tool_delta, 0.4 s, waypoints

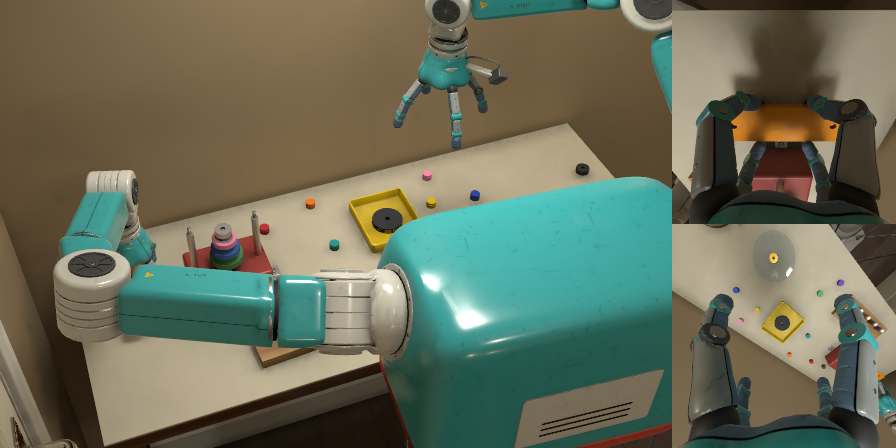R 168 925 1167, 0 100 0, -97 0 -26, 126, tips 0 -73 123, 72 0 123, 0 72 123, -72 0 123. L -346 1170 1017, 1 100 0, -91 1 42, 69, tips 0 41 123, 41 0 123, 0 -41 123, -41 0 123. Base. Camera 1230, 0 71 70, 100 0 0

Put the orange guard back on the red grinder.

R500500500500500500500 L490490395500500517485t500490498i481500495m500518496r519500496 B500500500
